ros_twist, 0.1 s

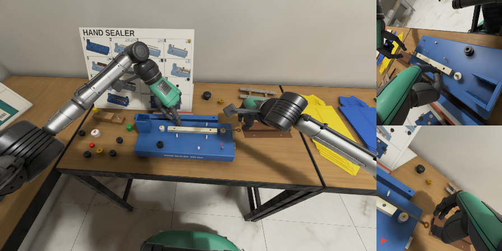R 500 -149 76, 9 1 -100, 100 0 9, 18, tips 15 30 124, 24 63 125, 6 63 125, -10 40 66, -21 39 60. L 534 118 66, 15 9 -98, 45 88 15, 0, tips 33 -78 94, 28 -108 121, 5 -40 64, -10 -37 58, -22 -37 55. Base. Head 4 43. Camera 151 7 496, 61 6 -79, 8 -100 -1

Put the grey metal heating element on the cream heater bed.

right_twist: {linear: {x: 0.000, y: 0.000, z: 0.000}, angular: {x: 0.00, y: 0.00, z: 0.00}}
right_gripper: {position: 0.018}
right_thumb: {thumb_x: 0.000, thumb_y: 0.000, thumb_z: 0.000}
right_index: {index_x: 0.000, index_y: 0.000, index_z: 0.000}
right_middle: {middle_x: 0.000, middle_y: 0.000, middle_z: 0.000}
right_ring: {ring_x: 0.000, ring_y: 0.000, ring_z: 0.000}
right_little: {little_x: 0.000, little_y: 0.000, little_z: 0.000}
left_twist: {linear: {x: -0.004, y: -0.091, z: -0.007}, angular: {x: 0.00, y: 0.00, z: 0.00}}
left_gripper: {position: 0.000}
left_thumb: {thumb_x: 0.000, thumb_y: 0.000, thumb_z: 0.000}
left_index: {index_x: 0.005, index_y: 0.010, index_z: 0.007}
left_middle: {middle_x: 0.000, middle_y: 0.000, middle_z: 0.000}
left_ring: {ring_x: 0.000, ring_y: 0.000, ring_z: 0.000}
left_little: {little_x: 0.000, little_y: 0.000, little_z: 0.000}
cmd_vel: {linear: {x: 0.000, y: 0.000}, angular: {z: 0.00}}
head: {pan: 0.00, tilt: 0.00}
